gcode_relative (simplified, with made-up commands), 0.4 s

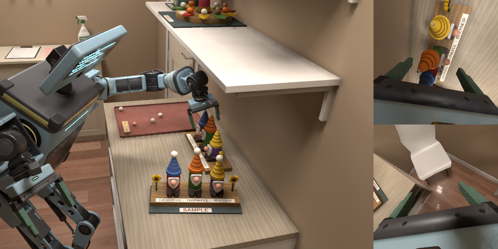R 367 -471 267, 55 -14 -82, -25 -97 0, 110. L 605 351 168, 22 13 -97, -84 -49 -25, 110. Base. Camera 840 -1062 920, -20 86 -48, 97 25 5

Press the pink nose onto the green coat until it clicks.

T2 G91 G1 X6.8 Y4.8 Z-31.0
